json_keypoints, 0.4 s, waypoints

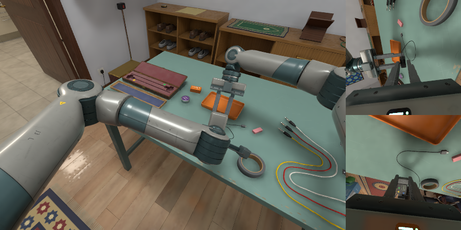R 583 -269 77, -49 29 -82, -51 -86 0, 34. L 528 -238 113, 71 -41 -58, -50 28 -82, 26. Camera 137 -14 583, 70 -10 -70, -14 -99 0
{"right": {"points": [641.9, -304.0, 176.0, 596.8, -245.8, 77.5, 569.4, -292.0, 77.5]}, "left": {"points": [443.0, -189.4, 181.9, 516.4, -232.0, 93.9, 539.4, -245.0, 131.3]}}

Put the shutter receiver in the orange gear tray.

{"right": {"points": [643.2, -305.0, 176.8, 590.2, -261.8, 77.6, 580.0, -279.0, 77.6]}, "left": {"points": [402.4, -165.9, 215.1, 475.8, -208.4, 127.1, 498.8, -221.4, 164.5]}}
